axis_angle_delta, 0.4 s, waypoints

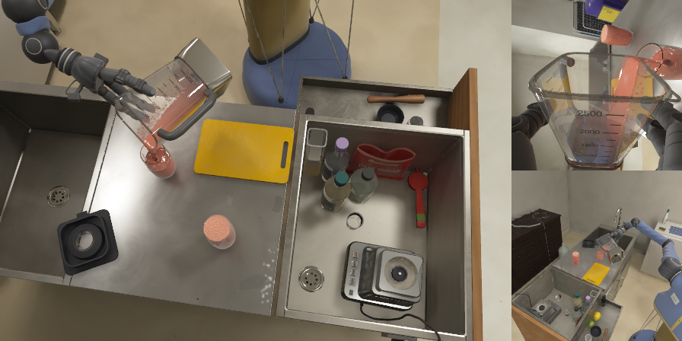R 326 -752 1132, 82 46 -34, -28 -19 -94, 126, tips 0 -73 177, 15 76 178, -15 74 178. Camera 913 -792 2041, -30 15 -94, 60 80 -6

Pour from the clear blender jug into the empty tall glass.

position: -0.3 1.1 0.5; rotation: -0.96 -0.27 -0.06 6.4; gripper: 11.1; thumb: 0.0 3.1 0.0; index: 0.0 -3.3 0.2; middle: 0.0 -3.2 0.1
